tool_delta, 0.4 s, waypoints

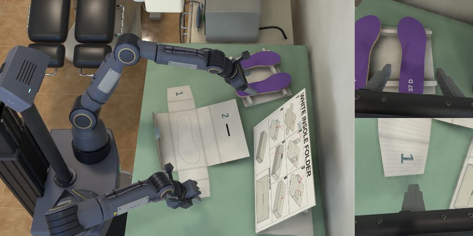R -15 1560 675, 49 86 16, 81 -52 26, 0. L 204 1526 1145, 63 77 13, 20 0 -98, 85. Base. Camera 1602, -4 84 54, 100 5 0

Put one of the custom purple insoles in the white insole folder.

R500500500500500500501 L485498534500500500467 B500500500
